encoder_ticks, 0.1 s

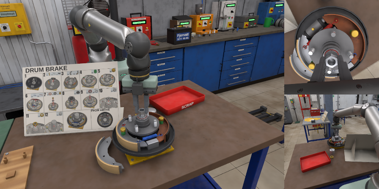R joints 21 62 50 61 -44 75 -123, 710 19 154, 0 0 -100, 56 83 0, 23. Torso joints 587. Camera 1232 -169 487, -84 31 -44, 37 93 -6
2284,2748,2615,2743,1544,2896,653,23,587

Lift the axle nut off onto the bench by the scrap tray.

2283,2743,2616,2742,1547,2901,654,0,587
